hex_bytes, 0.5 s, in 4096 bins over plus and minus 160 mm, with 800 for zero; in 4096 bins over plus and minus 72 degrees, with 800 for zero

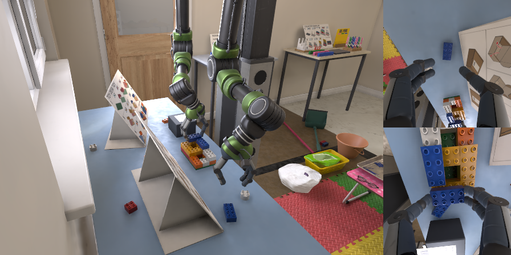R 17 584 1018, -2 100 -6, -91 -4 -42, 58, tips 0 -36 145, 12 38 147, -12 38 147. L 132 513 619, 0 100 0, -100 0 -7, 46, tips 0 32 145, 12 -31 146, -12 -31 146. Base. Camera 660, 0 47 88, 100 -1 0

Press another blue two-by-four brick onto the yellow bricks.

820808805800800800A87800800800800800800800800800805802870800800800A3380080080080080080080080C802800800800
